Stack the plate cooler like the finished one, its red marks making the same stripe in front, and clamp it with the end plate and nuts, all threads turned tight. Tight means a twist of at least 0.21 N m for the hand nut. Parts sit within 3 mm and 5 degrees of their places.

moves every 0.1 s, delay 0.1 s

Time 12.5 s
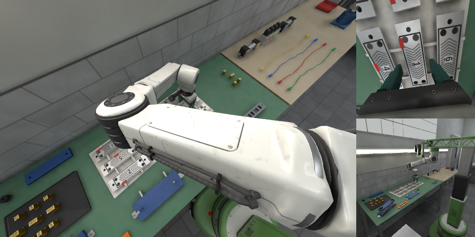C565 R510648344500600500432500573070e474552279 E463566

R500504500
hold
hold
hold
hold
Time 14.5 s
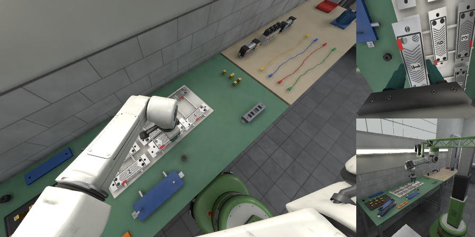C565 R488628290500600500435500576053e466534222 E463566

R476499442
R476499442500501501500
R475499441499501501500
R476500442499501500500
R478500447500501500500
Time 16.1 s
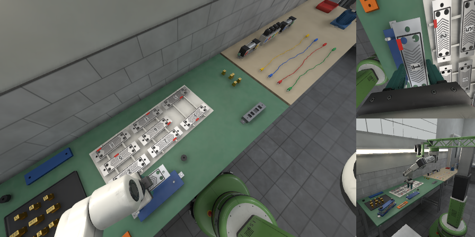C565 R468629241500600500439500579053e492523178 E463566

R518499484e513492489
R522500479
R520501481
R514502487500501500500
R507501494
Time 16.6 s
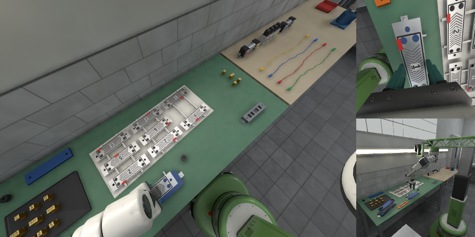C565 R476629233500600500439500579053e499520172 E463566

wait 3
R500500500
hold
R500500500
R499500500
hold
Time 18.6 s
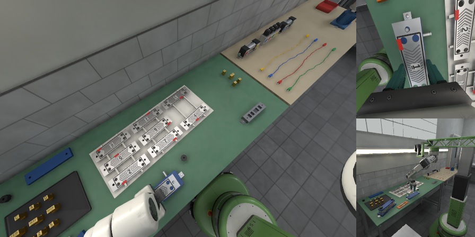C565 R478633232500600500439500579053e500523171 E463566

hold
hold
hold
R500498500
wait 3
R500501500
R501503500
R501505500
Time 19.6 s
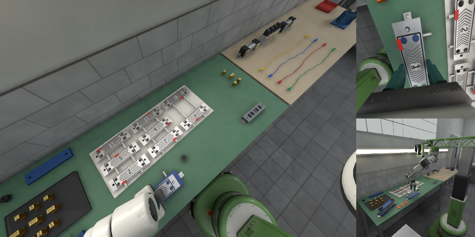C565 R478633232500600500439500579053e500523171 E463566

R501505500
R500505499
R500505500
R500506500
R500505500
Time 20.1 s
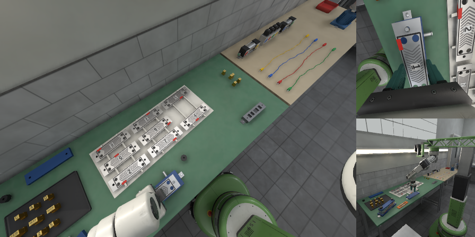C565 R478636232500600500439500579053e500525171 E463566

R500503500
hold
hold
hold
R501503500
R501507500
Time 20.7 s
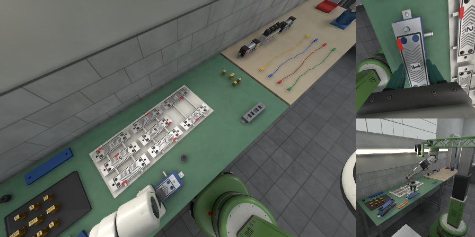C565 R478638232500600500439500579053e500527172 E463566

R500514500
R500519500e505521499
R500522500e510529498
R501521500e508526500
R500517500
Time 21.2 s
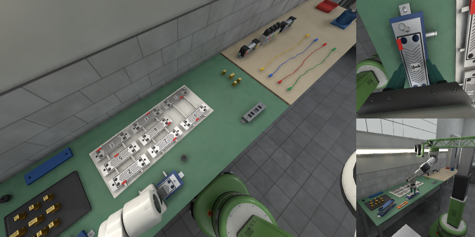C565 R478647232500600500439500579053e502535172 E463566

R500511501500500500513
R500504500
hold
hold
hold
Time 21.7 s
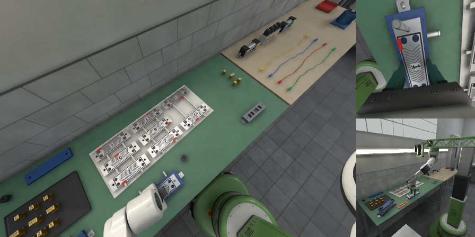C565 R478651232500600500439500579059e502540172 E463566

hold
R500500500
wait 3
R500493500500500500504
R498486501
R491481506
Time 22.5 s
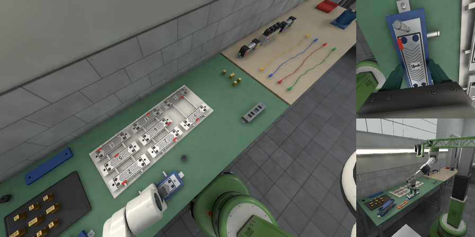C565 R478649232500600500439500579066e502539172 E463566

R482481511
R470487519
R459495525500499500500
R452500531
R449500533500499500500
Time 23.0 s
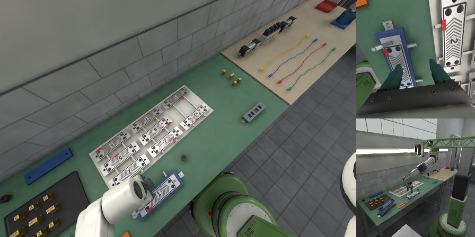C565 R464643241500600500438500579070e494536178 E463566

R452499531500499500500
R458499527500499501500
R470500519500499501500
R482500511
R492500505
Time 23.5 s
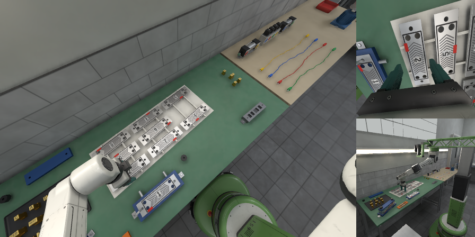C565 R443643254501600500437501578070e481542194 E463566

hold
hold
hold
R501503498
R501508498500499500500
R501514499e500508504
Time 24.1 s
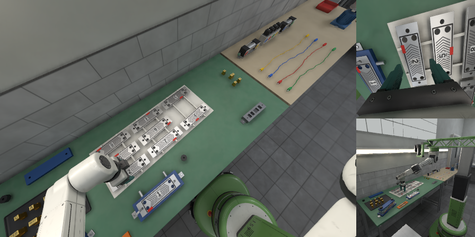C565 R442643255500600500437500578070e481542195 E463566

R501518500500499500474e499509506
R501517500
R500511500
R500505499
hold
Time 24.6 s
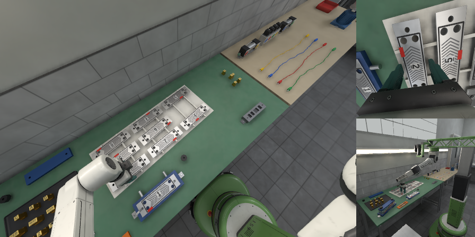C565 R442651254500600500436500577062e481547197 E463566

R500500500
hold
hold
R501493500
R502485499
R508471495500501500500
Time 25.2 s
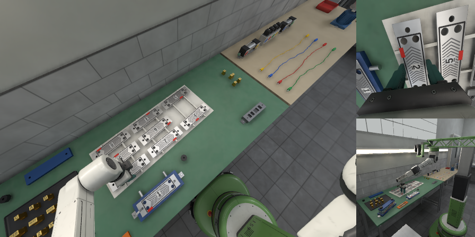C565 R442650254500600500436500577053e481547197 E463566

R517461489
R530458481e516465467
R541463474500501500500e523464463
R549475469
R551487468500502499500
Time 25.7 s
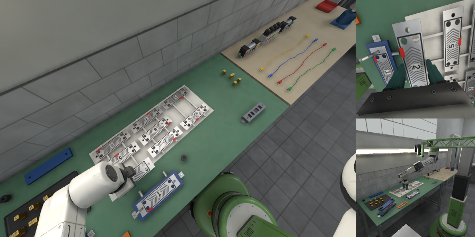C565 R453632247499600500437500578053e487532184 E463566

R548496470
R542498474
R531500481500501499500
R519500488
R508500494
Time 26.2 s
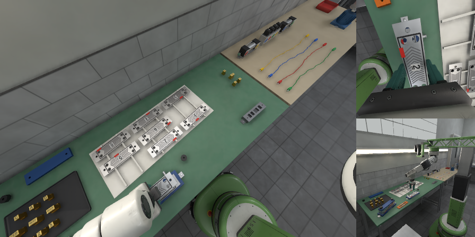C565 R476629233500600500439500579053e503526169 E463566

hold
hold
hold
R500501500
R501503500
R501504500
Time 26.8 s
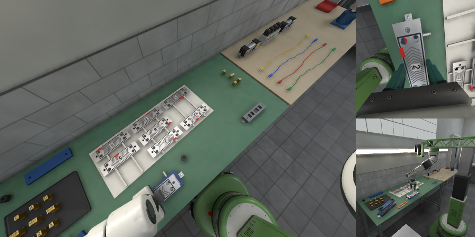C565 R478629231500600500439500579053e505525168 E463566

R500505500
R500505500
R500506500
R500506500
R500505500
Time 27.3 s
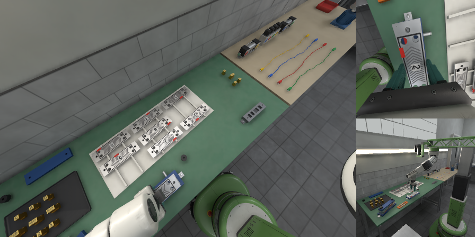C565 R478632232500600500439500579053e505527168 E463566

R500505500
R500505500
R500505501
R500505501
R500506500
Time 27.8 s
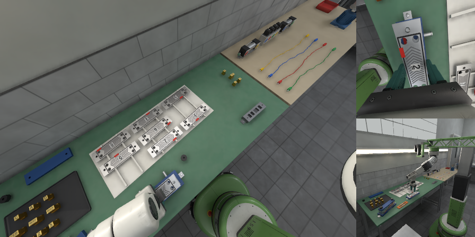C565 R478635232500600500439500579053e504530169 E463566

R500505500
R500503500
hold
hold
hold
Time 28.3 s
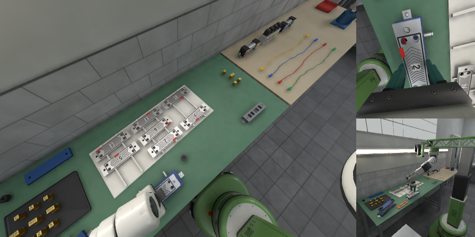C565 R478637232500600500439500579053e504531169 E463566

R501502500
R501506500
R500513500
R500518500
R500520500
R500520500
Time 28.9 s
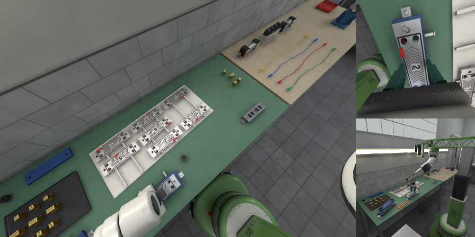C565 R478642232500600500439500579053e504535170 E463566

R500515500
R500509500500500501513
hold
R501501500500500500500
hold
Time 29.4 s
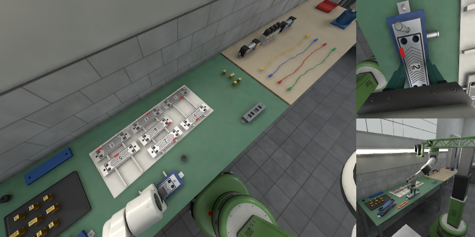C565 R478649232500600500439500579053e504540171 E463566

hold
hold
hold
hold
R500493500500500500504
R500484500500499500500
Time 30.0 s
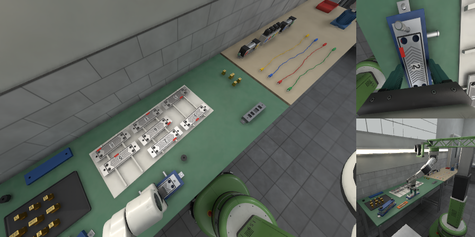C565 R478649232500600500439500579066e504540171 E463566

R499470503500496500500
R497460509500491500500
R495461521500480500500
R492468533500467500500
R489481545500456500500e478518520
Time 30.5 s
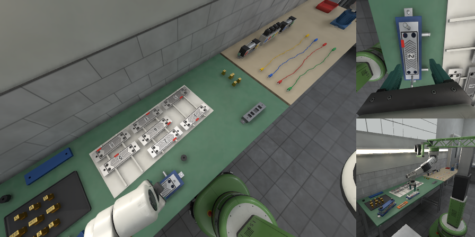C565 R477633238500600500423500564070e503532170 E463566

R486492551500448500500e474530528
R486498555500445500500e473537535
R486500555500444500500e475538539
R486500555500444500500
R486500555500444500500
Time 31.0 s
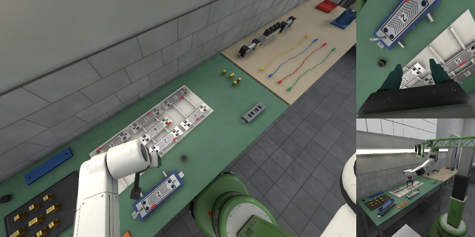C565 R469629265500600500403500476070e491548185 E463566

R487500555500444500500
R486500554500444501500e485529549
R486501554500444501500e487525550
R486503554501445500500e490523552
R486509555501445500500e494524554
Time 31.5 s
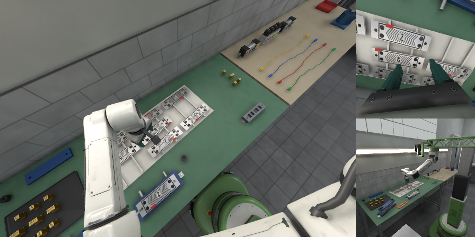C565 R462630294500600500469500405070e482564211 E463566

R486516554500445501500e498523556
R488524551500448501500e502521554
R489528545500454501500e504516548
R491523533501466501500
R493514520501478501500
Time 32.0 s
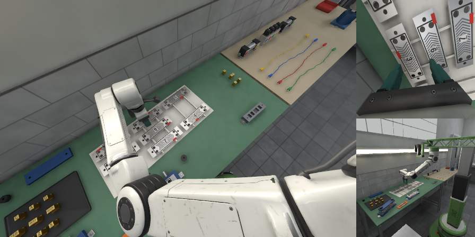C565 R456640319501600499556499417070e481575239 E463566

R496506509501490501500
R498502503500497501500
hold
hold
hold
R500503499
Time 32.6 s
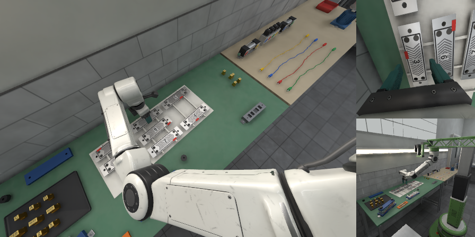C565 R455643323500600500567500426070e482577245 E463566

R500507499
R500514499
R500518500500500500474
R500516500
R500510500
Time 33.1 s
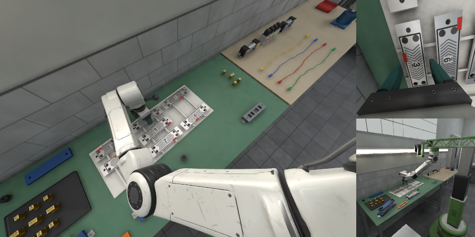C565 R454649323500600500567499425070e483579246 E463566

R500505500
hold
hold
R501493500
R501485499501501500500e495494495
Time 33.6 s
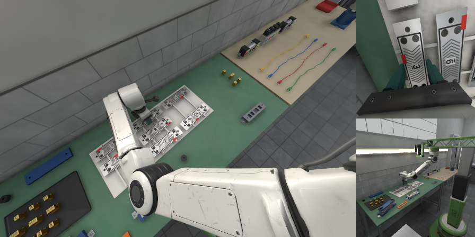C565 R454651323500600500567499425054e484579246 E463566

R501471495501506500500
R503460487500513500500
R506457474500525500500
R509463462500537500500e492482458
R512476453499547500500e496481451
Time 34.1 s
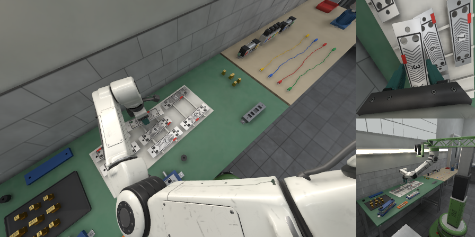C565 R456634315500600501545501410053e481575238 E463566

R514487448499552500500e501481448
R515495446499554499500e506481447
R514499446499555499500e509479447
R514500446499555500500e511476449
R514500446500555500500e513473449
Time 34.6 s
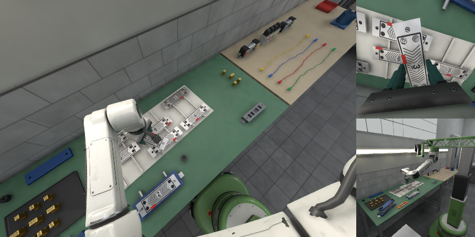C565 R463629288499600500453500412053e482565211 E463566

R514500445500554499500e516470451
R514500446499554499500e518469455
R514499447499554500500e519465458
R514500447500554500500e521463460
R514499446500554500500
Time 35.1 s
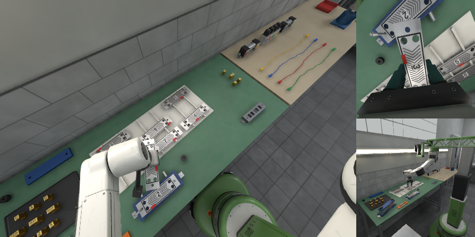C565 R471629260499600500400500490053e491549186 E463566

R513499447500554500500
R513499451500551500500
R511500457500545500500
R508500468499533500500
R505499480499520500500
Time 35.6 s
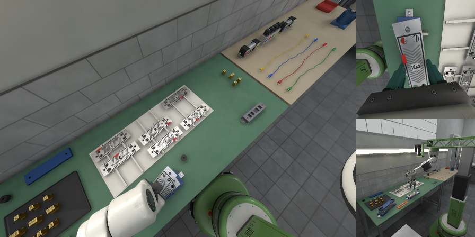C565 R477629235500600500429499571053e503530169 E463566

R502499491500510500500
hold
hold
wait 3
R500501500
R501503500500499500500
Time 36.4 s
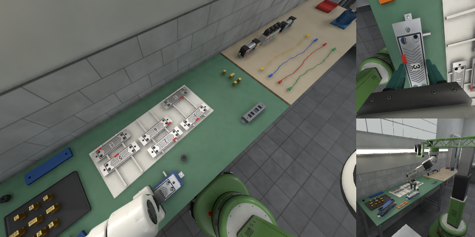C565 R478629232500600500439500579053e506526167 E463566

R501505501
R500506501
R500506500
R501505500
R501505500
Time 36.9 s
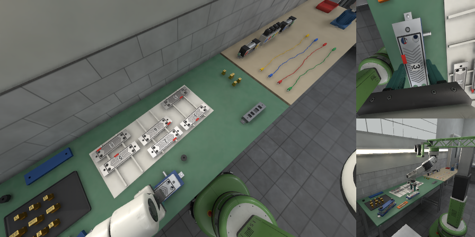C565 R478632232500600500438500579053e506528168 E463566

R500505500
R500505500
R500505500
R500506500
R500506500
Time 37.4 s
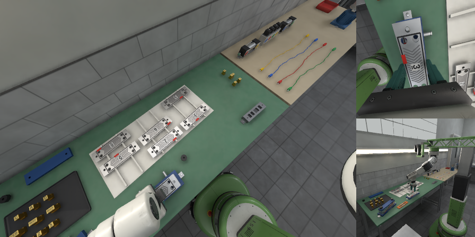C565 R478635232500600500438500579053e506530168 E463566

R500505500
R500504500
hold
hold
hold
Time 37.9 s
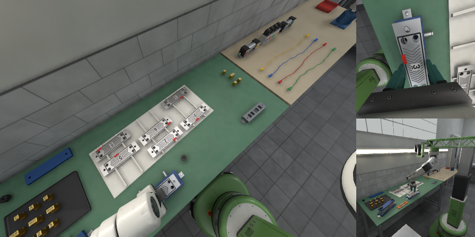C565 R478637232500600500438500579053e505532169 E463566

R500504500
R500510500
R501518500
R501523500
R500520500
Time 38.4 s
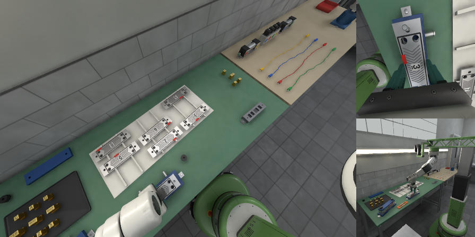C565 R478643232500600500438500579054e505535169 E463566

R500514500500501500513
R500507500
R500502500500500500500
hold
hold
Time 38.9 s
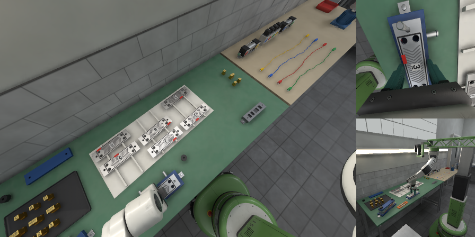C565 R478648232500600500439500579063e505540171 E463566

hold
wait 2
R500492500500500500504
R500484501
R501471504
R503462509
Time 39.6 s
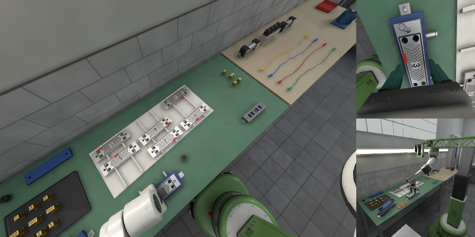C565 R478645232500600500439500579066e505538170 E463566

R508462522500499500500
R513471535
R517484548500499500500
R520494557500498500500
R523499560
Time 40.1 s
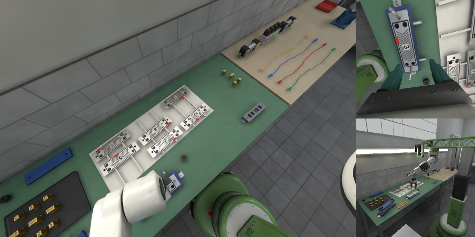C565 R483629246500600500438499578070e498532174 E463566

R524500560500498499500
R525499559500498500500
R526500559500498500500
R528500559500498500500
R529500558
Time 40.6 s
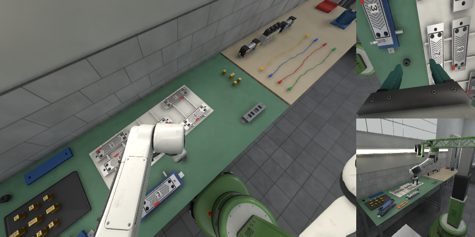C565 R496629277500600500435500576070e481549199 E463566

R529501557500498500500
R530503557
R532509557500498500500
R532516555
R531524550501498500500
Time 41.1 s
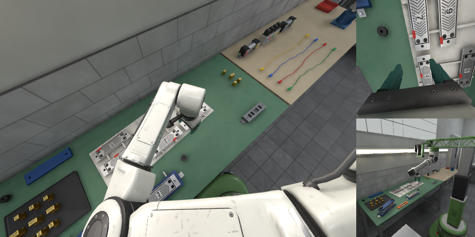C565 R511631308500600499432500574070e474564234 E463566

R527527543
R520522531
R512515519
R505507509
hold
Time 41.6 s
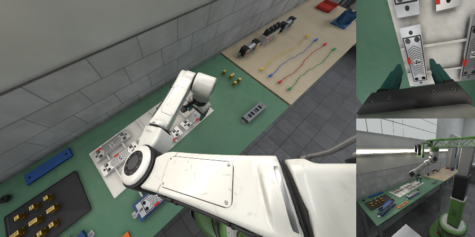C565 R524642327500600500431500572070e481575256 E463566

hold
hold
R499503500
R499508501
R500514501
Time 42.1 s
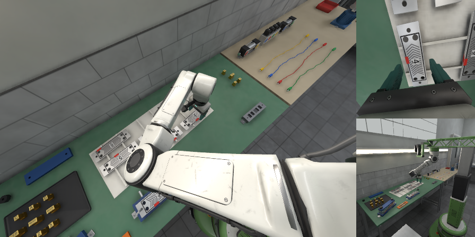C565 R524644328500600500431500573070e482576257 E463566

R500518500500500500474
R500516499
R500511499
hold
R500501500
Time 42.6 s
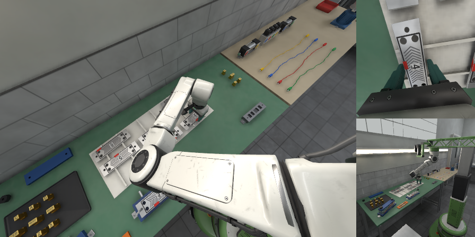C565 R524651328500600500431500573055e484578256 E463566

hold
hold
R500494500
R499486500
R495473497
R490462492
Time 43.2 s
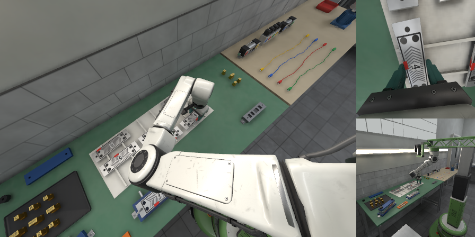C565 R524648328500600500431500572053e483577256 E463566

R479459484
R470463475499501500500
R462474466
R459485461500502500500
R459494457
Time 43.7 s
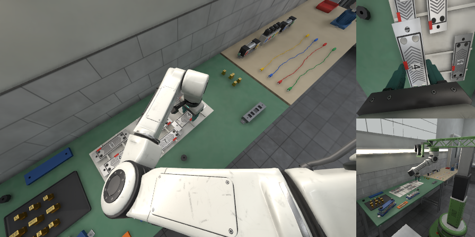C565 R511630318500600500432500573053e475567243 E463566

R461498455500502500500
R465500453
R468500452499501500500
R472500451499501500500e511477449
R475500449500502500500
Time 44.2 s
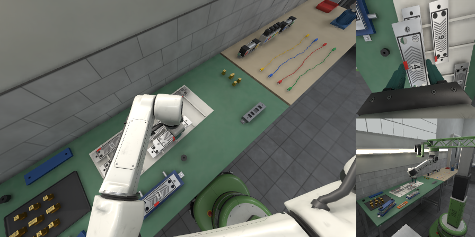C565 R492629294500600500434500575053e476557214 E463566

R478499447500502500500
R481499446
R484499445499501500500
R488499443500502500500
R491500441500502500500
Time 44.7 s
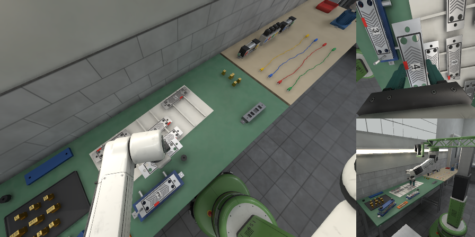C565 R481629266500600500436500577053e487545188 E463566

R494500441
R497500446499501500500
R500499452
R501499465500501500500
R501500478
